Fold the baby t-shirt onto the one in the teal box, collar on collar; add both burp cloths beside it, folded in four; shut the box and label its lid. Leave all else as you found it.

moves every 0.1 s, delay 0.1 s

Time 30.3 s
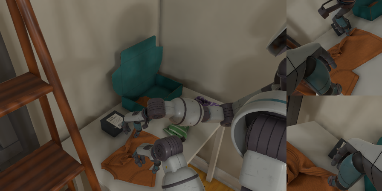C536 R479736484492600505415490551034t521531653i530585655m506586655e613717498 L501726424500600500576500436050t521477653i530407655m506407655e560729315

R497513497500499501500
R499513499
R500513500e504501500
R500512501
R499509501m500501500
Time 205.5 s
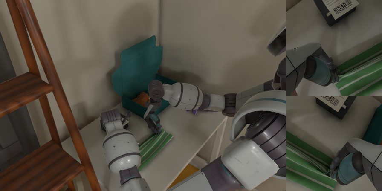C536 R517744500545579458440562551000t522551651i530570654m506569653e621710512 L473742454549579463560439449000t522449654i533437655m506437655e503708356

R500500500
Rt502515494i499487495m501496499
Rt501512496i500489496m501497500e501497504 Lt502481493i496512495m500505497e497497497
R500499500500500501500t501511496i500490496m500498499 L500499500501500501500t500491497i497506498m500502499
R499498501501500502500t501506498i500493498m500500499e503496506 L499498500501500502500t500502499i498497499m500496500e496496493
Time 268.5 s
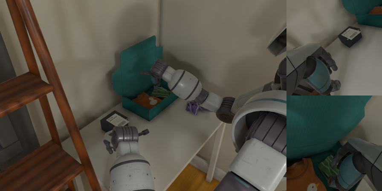C536 R517721577501600509509491599028t522534652i529581653m506584654e613712505 L464716435497600504561505421029t521467653i530417654m506417654e508692303

R501501501500501500500
R505503506500503500500
R510505511500507499500m500499500
R515508518501511499500
R518510522501514500500i500499500
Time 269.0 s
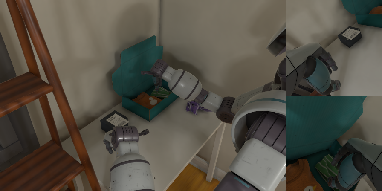C536 R521723581502600509519491598034t522531653i530586654m506585655e613712505 L464715435497600504561505421029t521467653i530417654m506417654e508692303

R519512522501516500500
R517512520501516499500t500501500
R515512518501516499500
R513512517502516499500m500499500e493494504
R511512515502516499500
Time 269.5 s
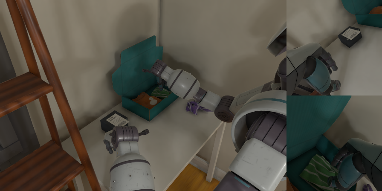C536 R530729591505599509546489588033t522531653i530585654m506585655e611710506 L464715435497600504561505421029t521467653i530417654m506417654e508692303

R510513513501514499500
R509514511501510500500
R508514510501506500500
R506514507500504500500
R504514505500503500500
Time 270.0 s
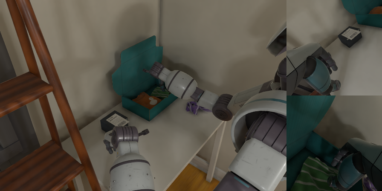C536 R535736597507599509560488579033t522531653i530585654m506584655e608709506 L464715435497600504561505421029t521467653i530417654m506417654e508692303

R502513503
R501513501
R500512500
R500512500m500501500
R500509500
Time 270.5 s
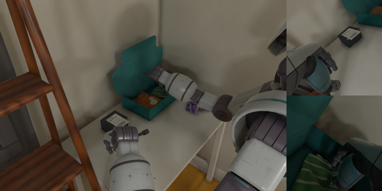C536 R536742598508599509562488578032t522531653i530585654m506584655e608709505 L464716435497600504561505421029t521467653i530417654m506417654e508692303

R500506500
R500503500
hold
hold
Rt500502500m500499500
Rt500505499i500497499m500498499
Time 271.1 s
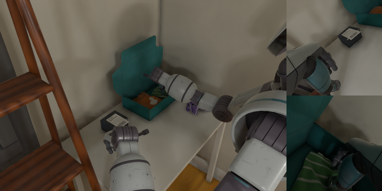C536 R536745598508599510562488578033t522531653i530585654m506584655e608710505 L464715435497600504561505421029t521467653i530417654m506417654e508692303

Rt500509498i500495499m500497499
Rt501512497i500492499m500496499
Rt501511497i500493499m500496499
Rt500508498i500495499m500496499
Ri500497499
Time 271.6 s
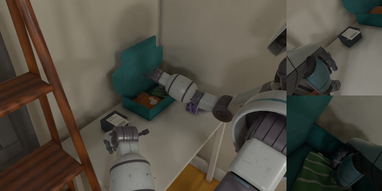C536 R536745598508599509562488578010t523546650i529575653m506578653e608710505 L464715435497600504561505421029t521467653i530417654m506417654e508692303

Rt500503500i500497500m500497500
Ri500498500
Rt500503500i500498500m500498500
Rt500503500i500497500m500497500
Rt500503500
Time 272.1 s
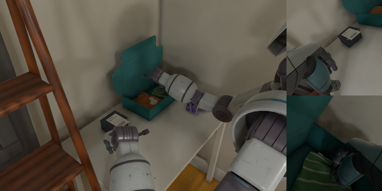C536 R536745598508599509562488578003t523550650i529572653m506575653e608710505 L464715435497600504561505421029t521467653i530417654m506417654e508692303

Rt500503499i500497499m500497499
Rt500504499i500496499m500497500
hold
hold
Rt500504499i500496499m500498500
Ri500495499
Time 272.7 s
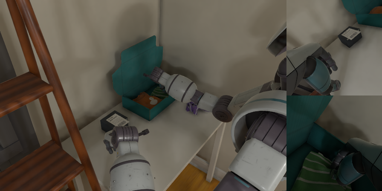C536 R536745598508599509562488578000t523552650i530570653m506570653e608710505 L464715435497600504561505421029t521467653i530417654m506417654e508692303

Rt500505499
Rm500499500
Rt500506498i500494498m500498499
Rt500506498
hold
Rm500499500
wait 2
R501499500
R502497499
R503496499
R504497498
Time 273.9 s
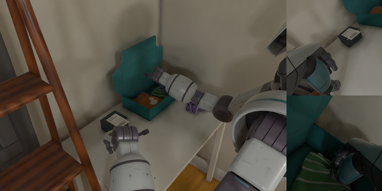C536 R536744597508599509562488578000t523552651i530570654m506568653e609710505 L464715435497600504561505421029t521467653i530417654m506417654e508692303

R505498497
R505499497
R504499498
R505500498
R505500497
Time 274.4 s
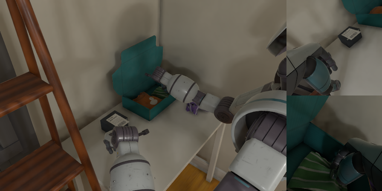C536 R538743596507599509562488578000t523552651i530570654m506568653e611712504 L464715435497600504561505421029t521467653i530417654m506417654e508692303

R506501497
R506501496
R506500496
R506500496
R506501497
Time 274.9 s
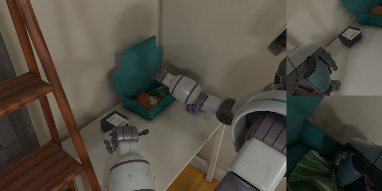C536 R541743594507599510562488578000t523552651i530570654m506568653e614714503 L464715435497600504561505421029t521467653i530417654m506417654e508692303

R505501497
R504500498e505501502
hold
hold
hold
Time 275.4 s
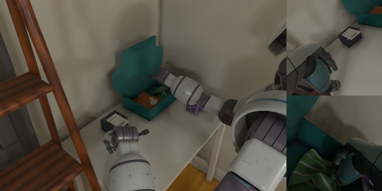C536 R544743593508599509562488578000t523552651i530570654m506568653e617715503 L464715435497600504561505421029t521467653i530417654m506417654e508692303

hold
R498499499
R496499498
R495499498
R494499498
R494498498
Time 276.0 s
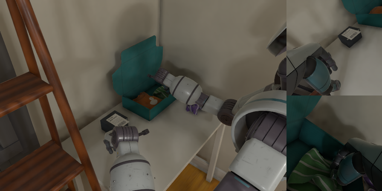C536 R541743592508599509562488578000t523552651i530570654m506568653e615715502 L464715435497600504561505421029t521467653i530417654m506417654e508692303

R496499499
R498500500t500503499i500495499
R499501500i500496499m500500501
Rt499500500i500498499m500502501
R500502500t499495501i500501500m500504501
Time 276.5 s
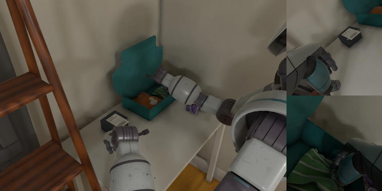C536 R540743592508599509562488578000t522551651i530570654m506568653e614714502 L464715435497600504561505421029t521467653i530417654m506417654e508692303

R500502500t499488502i500507501m500508501
R499502500t499492502i500504501m500504501
R499502500t500493501i500505500m500505500
Ri500502500m500502500
R500502500t500495500i500505500m500505500
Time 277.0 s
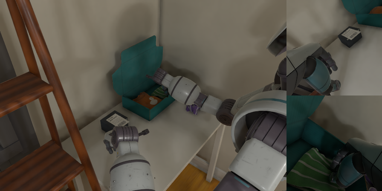C536 R540744592508599509562488578015t521541653i530576654m506576654e613714502 L464715435497600504561505421029t521467653i530417654m506417654e508692303

Rt500493500i500507500m500507500
hold
Rm500503500
hold
R500499500t500498500i500502500m500501500
R499497499
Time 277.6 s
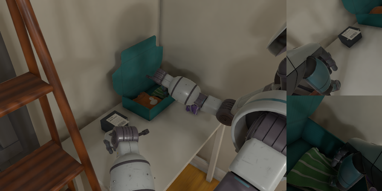C536 R540744592508599509562488578029t521533653i530583654m506583654e613714502 L464715435497600504561505421029t521467653i530417654m506417654e508692303

R499493499t500498500m500502500
R498489499t500498500i500501500m500502500
R498485499
R496484497499496500500
R495484495499491500500
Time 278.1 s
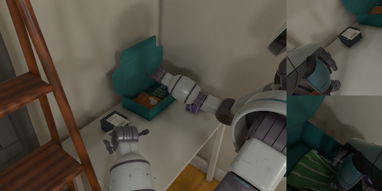C536 R539740591508599510562488578034t521531653i530585654m506585654e613713503 L464715435497600504561505421029t521467653i530417654m506417654e508692303

R492485493499489500500
R489485490499488501500
R485485487499487501500
R483484484499487500500e503500502
R480483482499488500500
